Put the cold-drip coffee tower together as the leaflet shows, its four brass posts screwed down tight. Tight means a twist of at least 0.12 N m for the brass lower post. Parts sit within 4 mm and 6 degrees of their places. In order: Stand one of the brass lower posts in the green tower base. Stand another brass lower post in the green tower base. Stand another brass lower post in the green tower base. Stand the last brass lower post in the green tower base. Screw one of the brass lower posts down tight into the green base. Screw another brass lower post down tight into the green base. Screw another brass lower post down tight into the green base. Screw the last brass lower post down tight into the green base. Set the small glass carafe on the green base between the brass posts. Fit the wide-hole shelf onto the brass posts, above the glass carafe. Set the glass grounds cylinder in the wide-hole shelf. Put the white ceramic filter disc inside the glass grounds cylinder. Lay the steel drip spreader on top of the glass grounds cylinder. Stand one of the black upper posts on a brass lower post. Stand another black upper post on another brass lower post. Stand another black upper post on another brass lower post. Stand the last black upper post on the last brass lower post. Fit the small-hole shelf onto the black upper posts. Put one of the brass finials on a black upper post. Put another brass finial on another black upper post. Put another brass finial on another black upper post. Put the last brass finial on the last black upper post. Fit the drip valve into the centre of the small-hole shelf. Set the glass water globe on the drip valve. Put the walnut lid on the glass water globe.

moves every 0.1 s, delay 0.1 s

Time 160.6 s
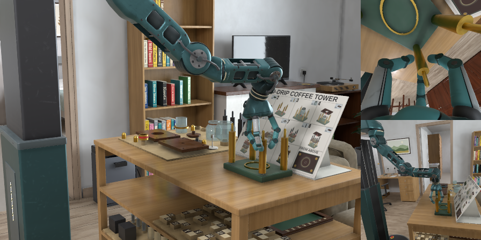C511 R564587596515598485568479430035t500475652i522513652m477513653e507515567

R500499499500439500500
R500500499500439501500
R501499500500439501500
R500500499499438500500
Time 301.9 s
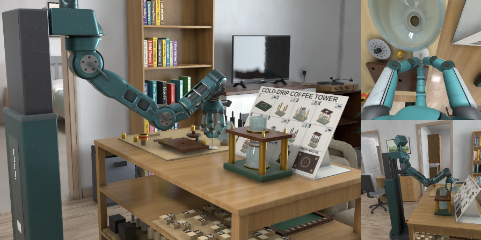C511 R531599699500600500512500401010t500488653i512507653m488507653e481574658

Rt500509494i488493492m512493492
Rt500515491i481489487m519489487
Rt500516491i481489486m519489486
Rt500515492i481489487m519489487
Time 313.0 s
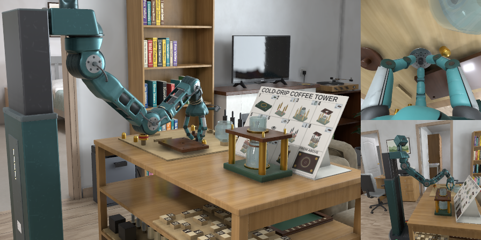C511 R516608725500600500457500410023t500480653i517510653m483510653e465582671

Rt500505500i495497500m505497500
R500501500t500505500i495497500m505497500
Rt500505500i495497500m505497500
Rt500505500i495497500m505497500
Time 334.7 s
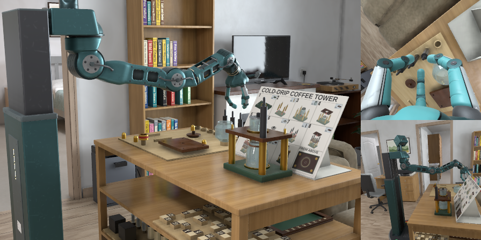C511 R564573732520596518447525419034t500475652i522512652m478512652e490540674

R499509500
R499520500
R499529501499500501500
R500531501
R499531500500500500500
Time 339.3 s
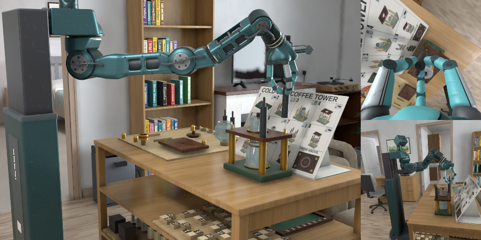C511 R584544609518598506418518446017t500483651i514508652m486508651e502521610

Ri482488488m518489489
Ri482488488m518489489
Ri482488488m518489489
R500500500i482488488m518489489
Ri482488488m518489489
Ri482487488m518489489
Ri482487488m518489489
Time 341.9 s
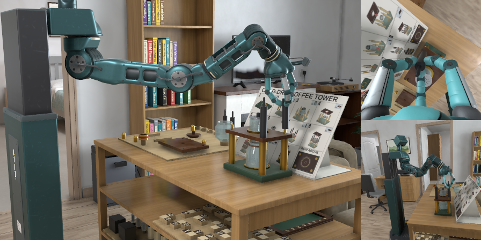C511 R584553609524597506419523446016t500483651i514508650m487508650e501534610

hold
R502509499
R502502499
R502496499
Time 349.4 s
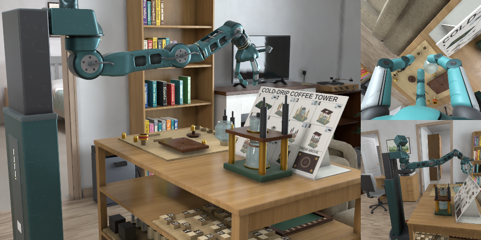C511 R570550721520597512437523426033t500475652i521512653m479512652e492523673

R474544546502497499500
R475542540501497500500
R480535531501497500500
R487525519
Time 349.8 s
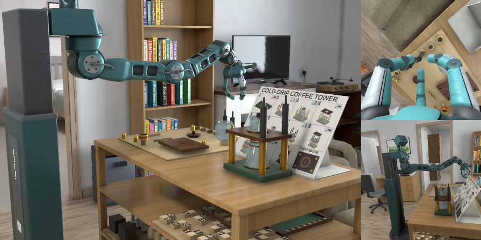C511 R561566738520597515440524424033t500475652i521512653m479512652e487534679

R494514509
R498505503
hold
hold
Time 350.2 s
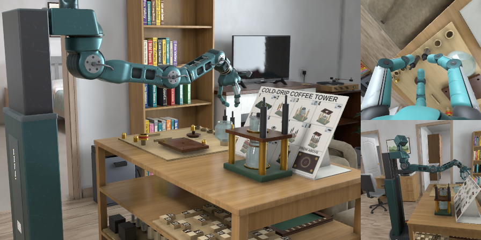C511 R557573744520597516441525423033t500475652i521512653m479512652e485538682

R500500500
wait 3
R499509500500499500500
R498519500
R498529499
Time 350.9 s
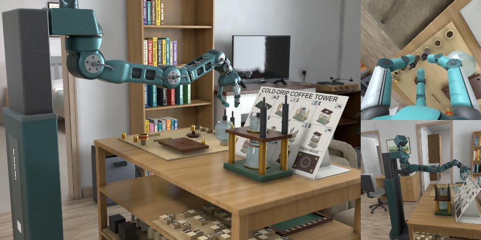C511 R557575744520597516442525423033t500475652i521512653m479512652e484541681

R500531500
R500531500
R500527500t500502500i497498500m502499500
R500518500t500508500i492496500m507496500
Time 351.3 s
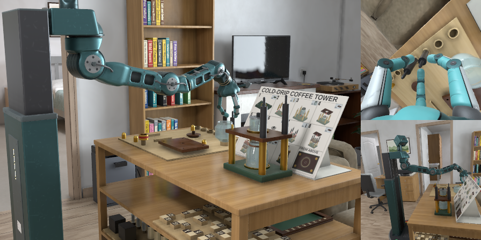C511 R557588744520597516442525423033t500475652i521512653m479512652e483546680

R500508500t500511500i490494500m510494500
R500502500t500511500i495497499m509495500
Rt500502500i497498499m502499500
Rt500505497i490494495m508495495
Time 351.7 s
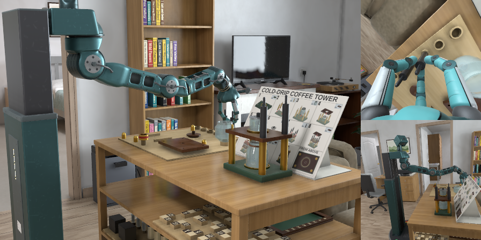C511 R557591744520597516442525423019t500483653i516509654m484509654e483547680

Rt500511493i482490490m516491490
hold
Rt500512494
hold
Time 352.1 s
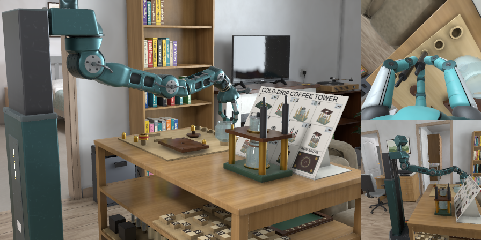C511 R557591744520597516442525423017t500483652i514508653m485508652e483547680

Ri483490490m516491491
Rt500512494m516491490
Rm517491490
Rt500513493i482490489
R501500500m517490490
Ri481489488m518490489
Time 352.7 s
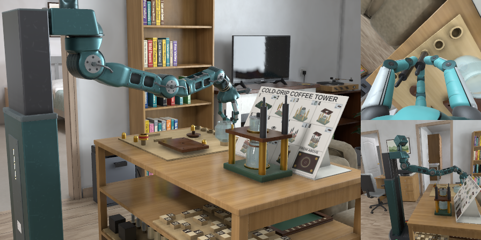C511 R557591744520597516442525423017t500483652i514508652m485508652e483547680

Rt500514493
hold
Ri480489488m519489489
R500496500t500515492i480488487m519489488
R500489500m520489487
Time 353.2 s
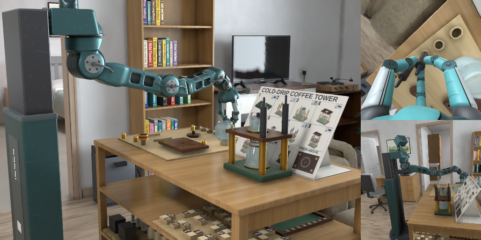C511 R557591744520597516442525423017t500483652i514508652m486508652e483547680

R500476500i479488487
R500462500t500516492m520488487
R502451495
R505447487500501500500
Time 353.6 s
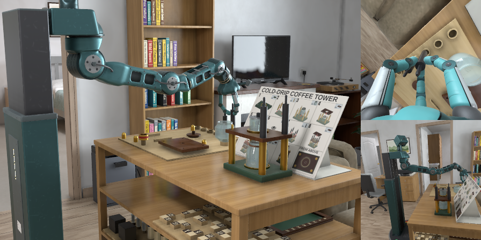C511 R557577743520597516442525423016t500484651i514508652m486508652e484542681

R509447476499502500500
R513449465499503501500
R515448455499503501500
R515447450499504501500
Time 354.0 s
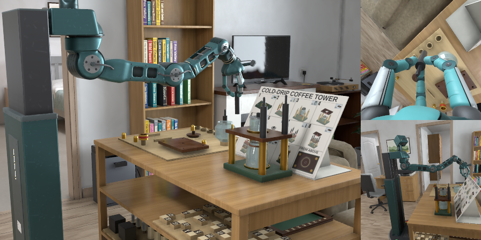C511 R561558732521597515439524424016t500484651i514508652m486508652e488535678

R514446448499504501500
R512447449499504501500
R510455449499504501500
R508464448499504501500
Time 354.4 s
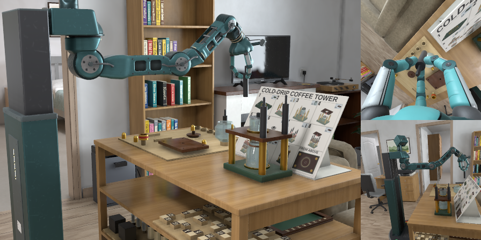C511 R567536711521597513435523428016t500484651i514508652m486508652e495525669

R507479442499504501500
R506496435499505501500
R504511431499505502500
R501517431499505502500
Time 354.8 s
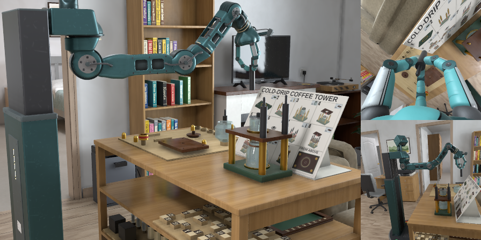C511 R569531682520597510430522432016t500484651i514508652m486508652e501526652

R497519433499505502500
R493519435500506501500
R491520439500505501500
R490521443499505502500
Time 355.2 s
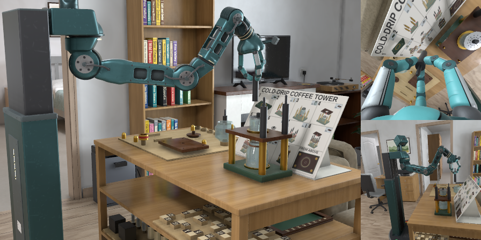C511 R567538655520598509425521438016t500484651i514508652m486508652e502538636

R491520455499504502500
R493515473
R496509488500501501500
hold
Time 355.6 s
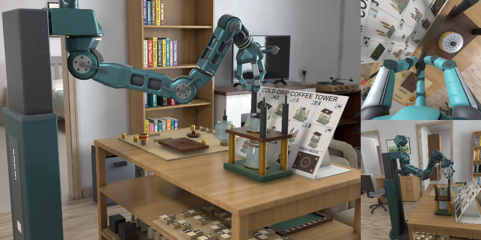C511 R564545642519598508422519441016t500484651i514508652m486508652e501545628

hold
R500500500
hold
hold
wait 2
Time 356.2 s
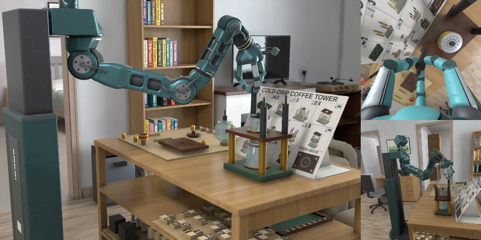C511 R564545642518598507422519441016t500484651i514508652m486508652e501545628

R499504500
R499509500499500499500
R499513500
R500512500500500499500
R500510500
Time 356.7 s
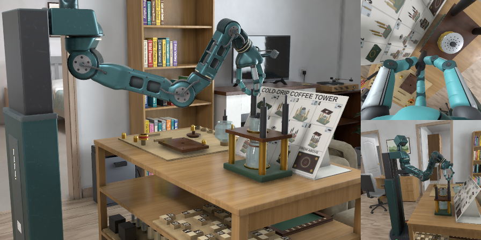C511 R564549642519598507422519441016t500484651i514508652m486508652e499550628

R500507500
R499506500
R499505500
R500505500
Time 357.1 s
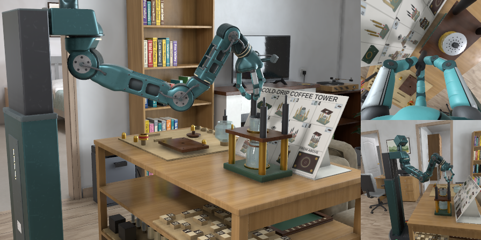C511 R564552642519598507422520441016t500484651i514508652m486508652e499552628

R500506500
R500508500
R500509500
R500507500
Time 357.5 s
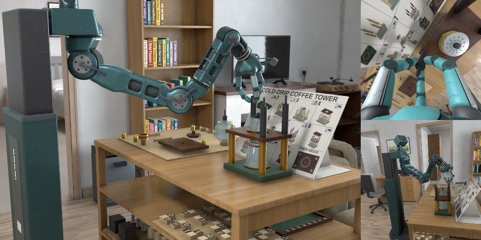C511 R564555642519598507422520441016t500484651i514508652m486508652e498554628

R500504500
hold
hold
hold
hold
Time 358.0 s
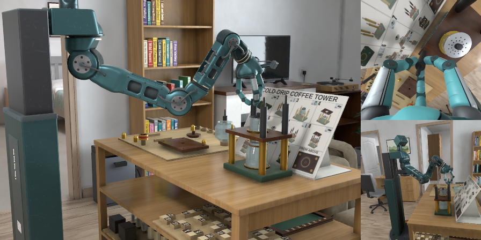C511 R564557642519598507422520441018t500483652i515508653m485509652e497555628

Rt500511495i484490491m516491491
Rt500504498i494497497m506497497
Rt500499500i501500500m499500500
Rt500499500
R500501500t500498500i501501500m499501500
Rt500498500i502501500m498501500
Rt500494500i506504500m495503500
Rt500494500m494503500
Rt500496500m496502500
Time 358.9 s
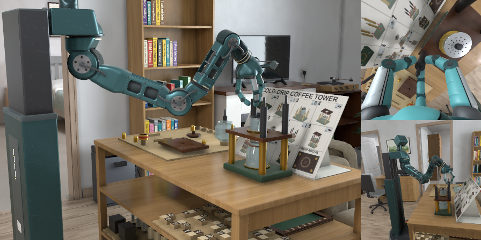C511 R564557642519598507422520441024t500479652i517510653m482510652e497555628

hold
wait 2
R500498500
R500493500
R500484500
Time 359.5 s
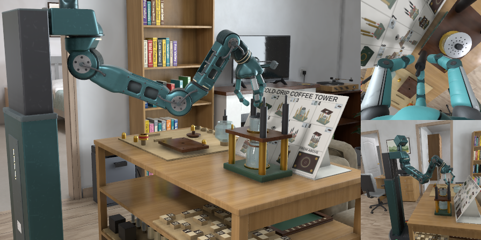C511 R564556642519598507422520441034t500475652i522513653m479512652e498555628

R500469501
R500457503
R502457511500498499500t500499501
R504468522500496499500
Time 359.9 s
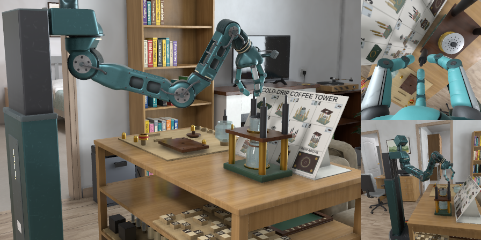C511 R564543642519598507422520441034t500475652i522513653m479512652e502543629

R507485539500494499500
R510500553501492498500
R509509565501491497500
R506513570501490497500
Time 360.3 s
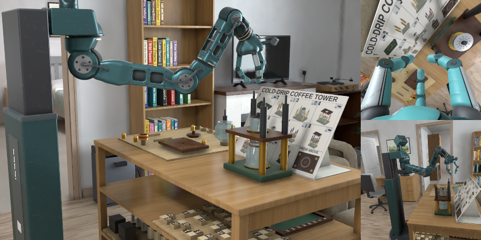C511 R566538657520598509427521435034t500474653i522513653m479512652e502538637

R502513571501490497500
R500513570502490498500
R496513568502490498500
R493515567502491498500
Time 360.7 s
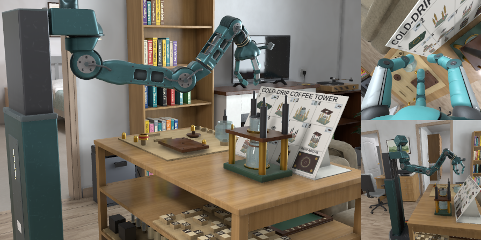C511 R568544689521597514439524424034t500474653i522513653m479512652e499537656

R490520568502491497500
R487524568503491497500
R485527566503491498500
R483528562502491498500
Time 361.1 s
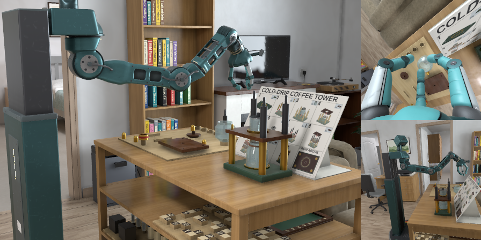C511 R564552717522596519450528418034t500474653i522513653m478512652e493540669

R480529559502491498500
R478529558503492499500
R477529555503493499500
R478528549502493499500
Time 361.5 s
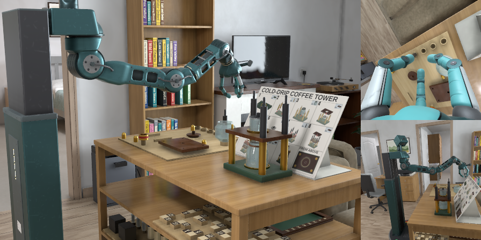C511 R557563739521595524460531414034t500474653i522513653m478512652e488541677

R484523534501495499500
R491514519501497499500
R497507507
hold
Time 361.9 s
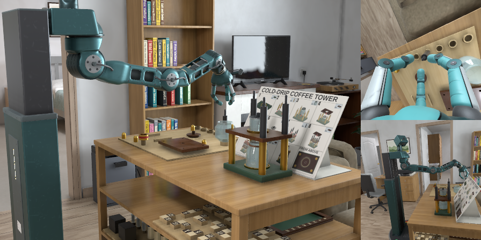C511 R550572755520594527467532411034t500474653i522513653m478512652e483541683

hold
hold
hold
R500509499
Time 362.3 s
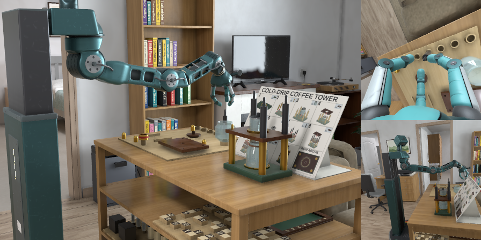C511 R550573755520594527467533411034t500474653i522513653m478512652e483541683

R500519499501500500500
R500528499
R500531500
R499531500
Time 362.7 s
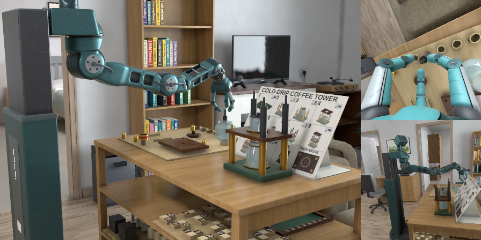C511 R550583755520594528467533412034t500474653i522513653m478512652e482547682

R499527500t500504500i497498500m502499500
R500517500t500509500i492495500m507496500
R500509500t500513500i489494500m510494500
Rt500503499i496498499m503498499
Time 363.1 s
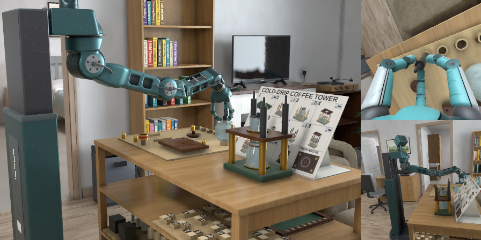C511 R549591755520594528467533412021t500482653i516509653m483510653e481549682

Rt500508496i490494494m510494495
Rt500514492i482490489m517490490
Rt500518491i478488486m521488487
Rt500516492i479488487
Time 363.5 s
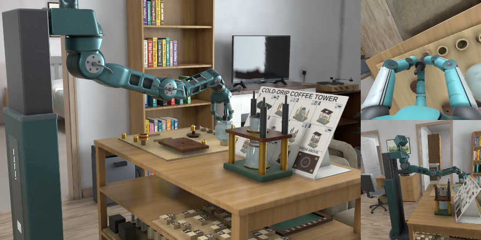C511 R549591755520594528467533412017t500484652i514508652m485509652e481549682

hold
hold
R500497500
R500492500e500492500
R500485500e500484500
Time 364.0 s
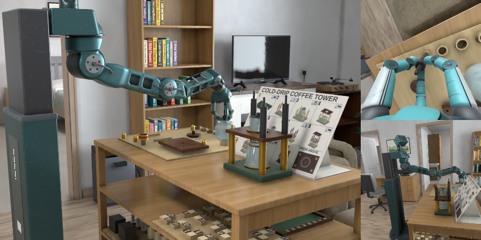C511 R549591755520594528467533412017t500484652i514508652m485509652e481549682

R500478501e500477500
R500474500e500476501
R500469500e501475501
R500472500e501477500
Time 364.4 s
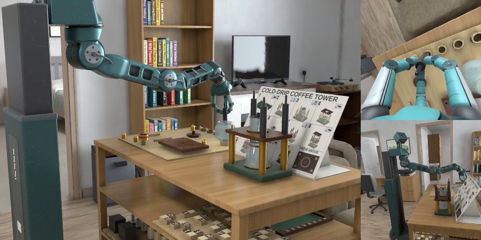C511 R549579755520594528467533412017t500485652i514508652m485509652e481539682

R500477500e500478500
R500479499e500478500
R500478500e500477500
R500477500e500477500
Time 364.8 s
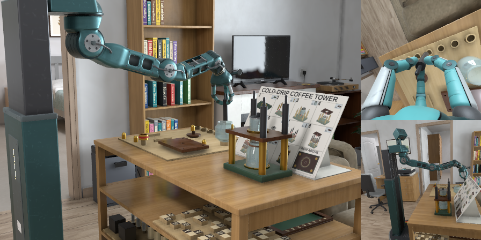C511 R549570755520594528467533412017t500485652i514508652m485509652e481529682

R500478500e500478500
R500480500e500479500
R500485500e500481500
R500492500e499488500
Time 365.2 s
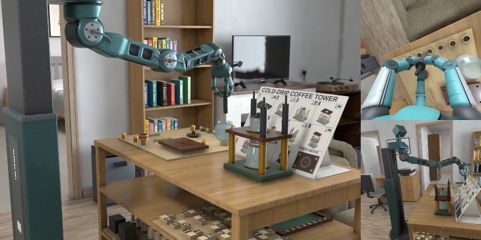C511 R550562755520594528467533412017t500485652i514508652m485509652e481522682

hold
hold
R500499500
hold
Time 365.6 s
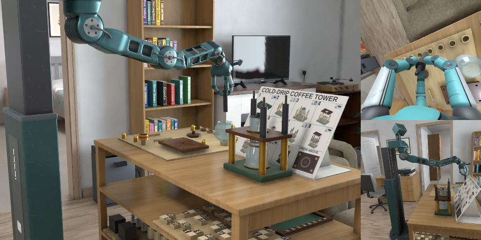C511 R550561755520594528467533412017t500485652i514508652m485509652e481520682

hold
R502498494500501500500
R504497487500502500500
R509494474500504501500
R513492462499505501500
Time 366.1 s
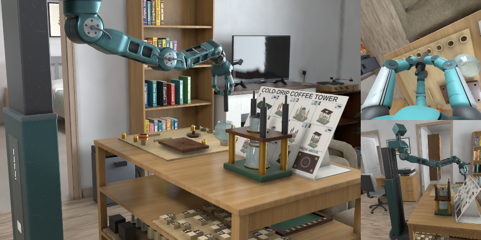C511 R550561752521594528465533412017t500485652i514508652m485509652e481524679

R517488449499507501500
R516487440499509501500
R515486437499509501500i479489487m521489487
R512487439499509501500
